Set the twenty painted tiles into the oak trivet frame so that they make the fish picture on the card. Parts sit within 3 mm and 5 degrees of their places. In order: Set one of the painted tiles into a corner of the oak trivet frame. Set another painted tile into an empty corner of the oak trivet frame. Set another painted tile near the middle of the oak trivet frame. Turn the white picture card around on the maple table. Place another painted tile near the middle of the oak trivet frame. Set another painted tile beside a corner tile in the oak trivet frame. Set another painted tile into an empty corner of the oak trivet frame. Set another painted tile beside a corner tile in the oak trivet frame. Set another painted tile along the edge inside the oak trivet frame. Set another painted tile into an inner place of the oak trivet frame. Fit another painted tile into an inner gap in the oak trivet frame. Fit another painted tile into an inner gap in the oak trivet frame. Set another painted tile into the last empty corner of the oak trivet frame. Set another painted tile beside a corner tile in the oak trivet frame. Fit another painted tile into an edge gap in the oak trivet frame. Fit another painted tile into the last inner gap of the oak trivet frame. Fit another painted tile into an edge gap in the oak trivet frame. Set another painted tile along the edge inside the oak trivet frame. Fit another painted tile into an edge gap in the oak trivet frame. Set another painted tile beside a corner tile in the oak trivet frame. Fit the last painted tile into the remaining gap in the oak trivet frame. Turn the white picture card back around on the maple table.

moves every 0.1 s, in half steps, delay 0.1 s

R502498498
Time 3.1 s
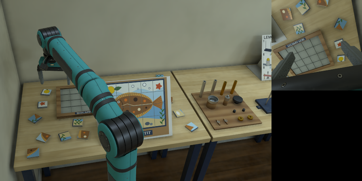C538 R416696506500600500400500494110

R502492498
R502486498500500500460
R506464496500500500460
R514438495500500500464
R537410488500498500500
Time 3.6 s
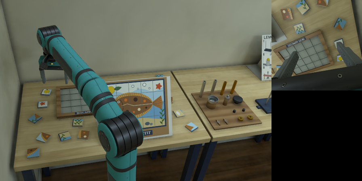C538 R416694506500600500400500494080

R565394482500496500500
R598386474500494500500
R622386468500492500500
R635398464500492500500
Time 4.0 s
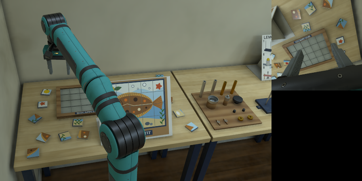C538 R425678504500600500400500492066

R640416462500492500500
R643444462500492500500
R641470462500492500500
R642488461500492498500
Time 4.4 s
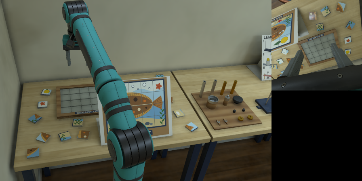C538 R449663498499600500401499488066

R642498463500492498500
R643498463500492498500
R642500462500492498500
R641500462500492498500
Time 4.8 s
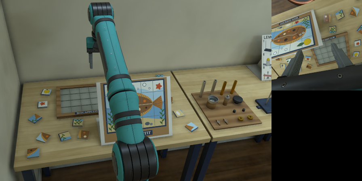C538 R473661492499600500401499483066

R639500463500492498500
R627500466500492498500
R608500472500492498500
R579500479
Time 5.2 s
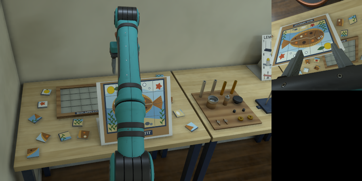C538 R496661485499600500402499478066

R546500486
R522500495
hold
R502500499
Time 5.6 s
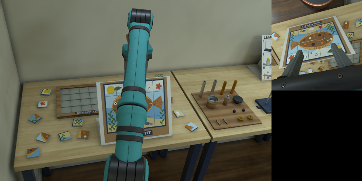C538 R507661483499600500403499476066

hold
hold
hold
hold
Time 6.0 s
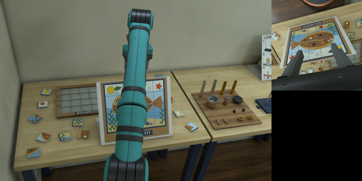C538 R507661483500600500403500476066

hold
R499496496
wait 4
E510506
E532521
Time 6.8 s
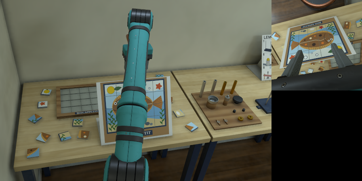C538 R507661483500600500403500476066

E556537
E567544
E555537
hold
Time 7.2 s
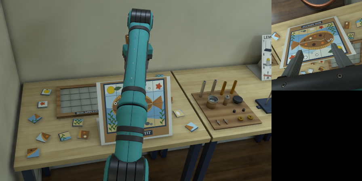C538 R507661483500600500403500476066

hold
hold
hold
hold
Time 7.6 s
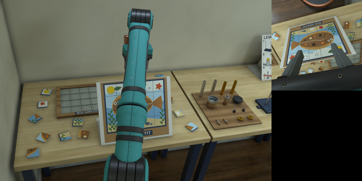C538 R507661483500600500403500476066

hold
R499500498
R490506491
R471516483
R433540465500502500500
R395562449
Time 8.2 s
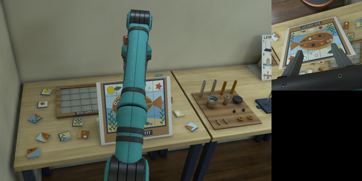C538 R505662482500600500403500476066

R373578440500504500500
R366584443500504500500
R364588448500506500500
R361596454502506502500
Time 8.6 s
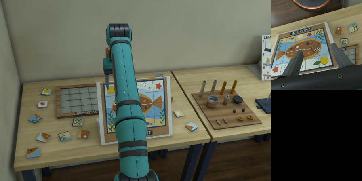C538 R486674473501600500402501478066

R359606463502506502500
R364614478501506504500
R371618495499506504500
R385620515500508502500
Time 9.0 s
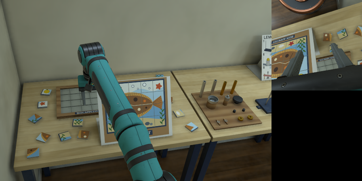C538 R462692467501600500402501481066

R400622535500508502500
R422622556500508502500
R438622573500508502500
R458622595502508502500
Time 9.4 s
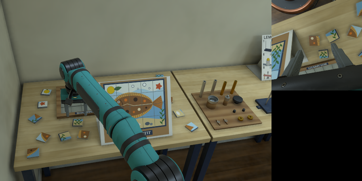C538 R444714472501600500401501485066

R473622611502508502500
R490616616502506502500
R502608607
R508582577502504500500
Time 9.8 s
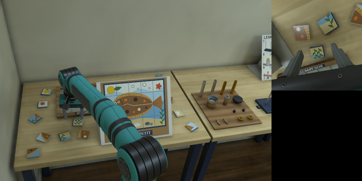C538 R438735489500600500401500490066

R508552545
R504522518
hold
hold
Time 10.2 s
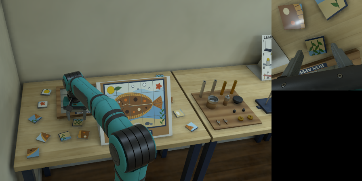C538 R439746500500600500400500492066

R502500500
hold
hold
hold
hold
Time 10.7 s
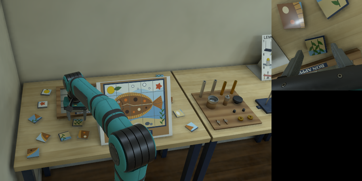C538 R439746500500600500400500492066

R502496500
hold
hold
R502498498
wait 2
R502510498
R502522498
R502528498
R502526498
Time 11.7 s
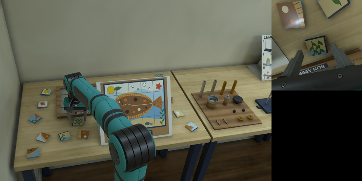C538 R439748500500600500400500492066

R500518498
R500512498
hold
hold
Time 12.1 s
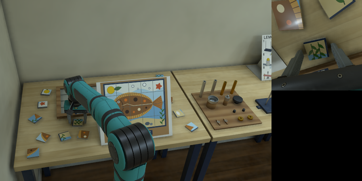C538 R439752500500600500400500492066

hold
R502498498500500500460
R502498498500500500460
R502498498500500500460
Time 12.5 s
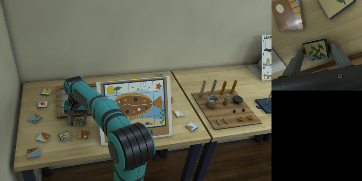C538 R439753500500600500400500492053

R502498498500500502490
R500498498500500502490
R500498498500500500490
hold
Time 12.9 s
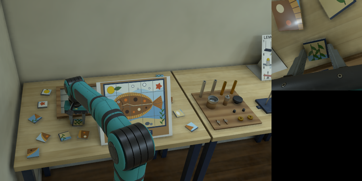C538 R439753500500600500400500492050

hold
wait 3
R502490498
R502480498
R502458498
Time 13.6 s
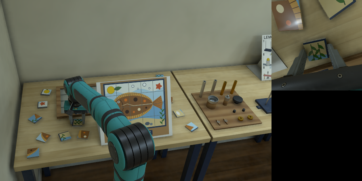C538 R439752500500600500400500492050

R500442500
R493440507500498500500
R485454517500496500500
R467474537500492500500
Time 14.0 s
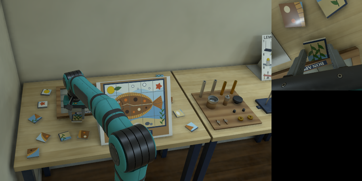C538 R439743501500600500400500491050

R451488556500488500500
R436496574500484500500
R430502578500484500500
R435514571500486502500
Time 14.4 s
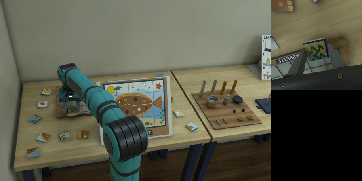C538 R430742511501600500401501484050

R447524558500488502500
R468526537
R484520519
R497510505502498500500
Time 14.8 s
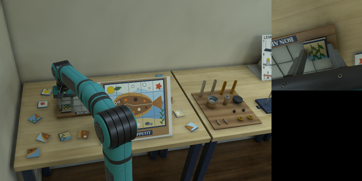C538 R421746521500600499403500477050

hold
hold
hold
R500502498
R500506498
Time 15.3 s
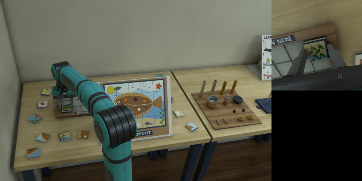C538 R421747521500600500403500477050

R500510498
R500510498
hold
R502504499500500500511
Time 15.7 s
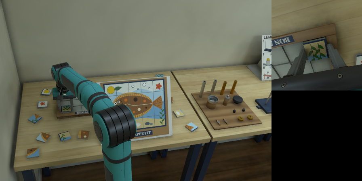C538 R421749521500600500403500477050

R502500499
hold
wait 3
R502490499
R500480500500498500504
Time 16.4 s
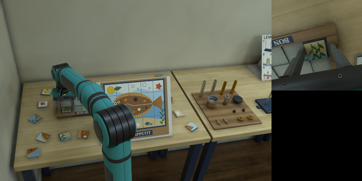C538 R421749521500600500403500477061

R497464503500494500500
R489454510500486500500
R472460530500466500500
R451472551499446502500
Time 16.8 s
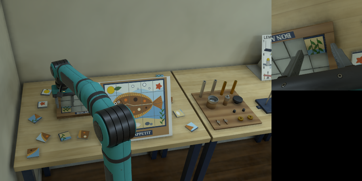C538 R419744522500600500404500472065

R429486574500426500500
R417492586500416500500
R412496592502412501500
R411498596502412501500
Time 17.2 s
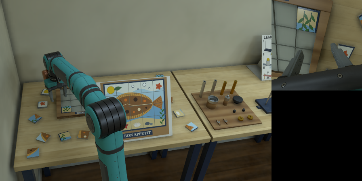C538 R407741535501600500425500434065

R410498594501410501500
R412502592500412500500
R423512580500420500500
R438522565501432502500
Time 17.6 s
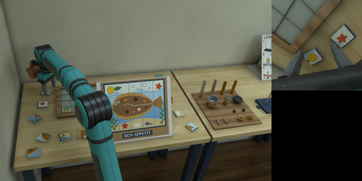C538 R391742551501600500469500405065

R461524541501454502500
R481518521500474502500
R495510506
hold
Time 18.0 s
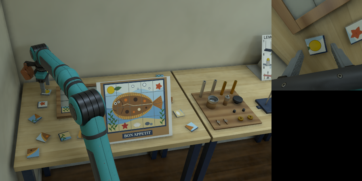C538 R384746559500600500496500400065

hold
hold
hold
R502510498
R502522496
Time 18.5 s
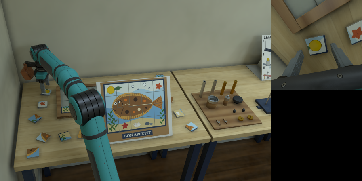C538 R384747559500600500496500400065

R502528496
R502526498
R502518498
R502512500
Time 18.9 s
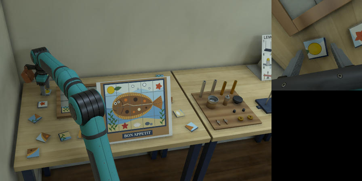C538 R384751559500600500496500400065

hold
hold
hold
R502496498500500500460
R502496498500500500460
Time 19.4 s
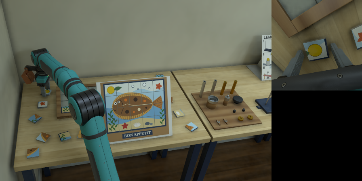C538 R384753559500600500496500400065

R502496498500500500460
R502498498500500500490
R502496498500500500490
R502496498500500500490
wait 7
R502496498
hold
hold
R502488498
R502478498
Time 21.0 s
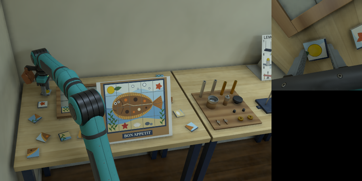C538 R384753559500600500496500400050

R502456498
R502440496
R502440492500510500500
R503452486500522500500
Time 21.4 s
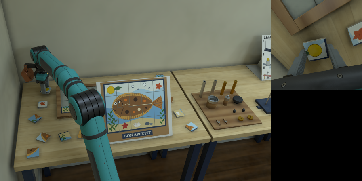C538 R384747559500600500496500400050

R509472476500542500500
R515484468500560500500
R527492467500576500500
R539496474500582500500
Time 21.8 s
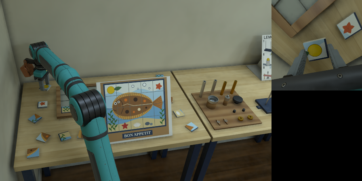C538 R385742555500600500475500403050

R553498488500584500500
R566496500500584500500
R579498517500586500500
R588502527500584500500
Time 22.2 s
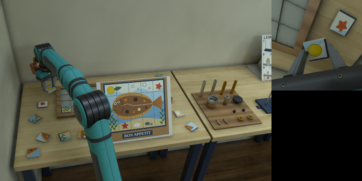C538 R393741553500600500432500427050

R587512535501576498500
R577524536501564498500
R554526526501544498500
R531522513500524500500
